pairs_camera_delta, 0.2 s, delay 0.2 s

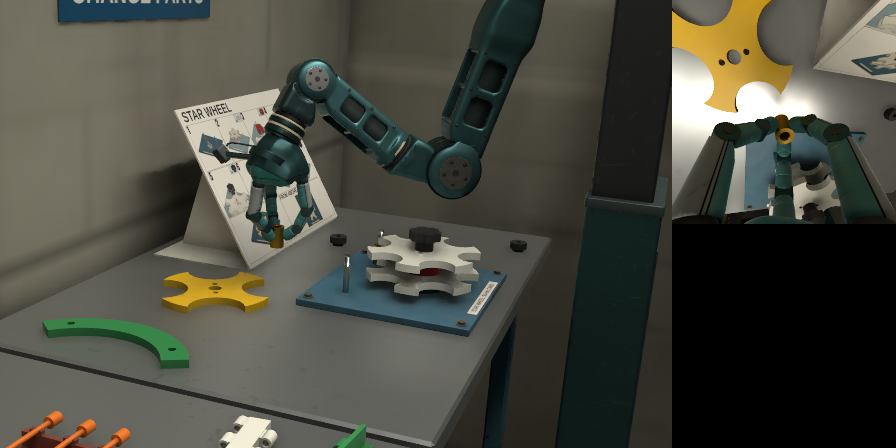R -94 9 1414, -3 90 43, 68 -30 67, 15, tips 0 -16 152, 13 8 152, -14 8 152. Base. Camera 485, 5 -96 -26

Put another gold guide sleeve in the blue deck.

position x=+89 y=-1 z=-27 rotation rx=-2.1 ry=+3.9 rz=-0.1 grip=-15 thumb thumb_x=+0 thumb_y=+20 thumb_z=-11 index index_x=-24 index_y=-14 index_z=-17 middle middle_x=+25 middle_y=-15 middle_z=-18 | base forward=+0 left=+0 turn_left=+0.0
